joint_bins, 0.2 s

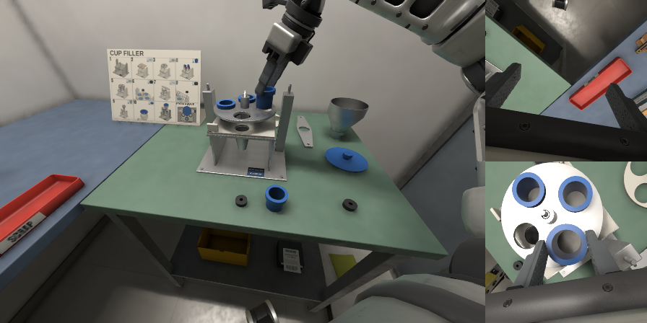R joints 122 55 -94 94 -73 86 6, 493 -243 228, 35 24 -91, 57 -82 0, 49. L joints -14 143 63 94 -32 110 -127, 287 184 357, 0 0 -100, 0 100 0, 110. Torso joints 308. Base. Head -22 40. Camera 119 -31 341, 71 -28 -64, -37 -93 0

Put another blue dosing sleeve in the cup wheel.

125 130 127 132 126 125 129 96 128 128 128 128 128 128 128 255 128 128 128 128 128 128
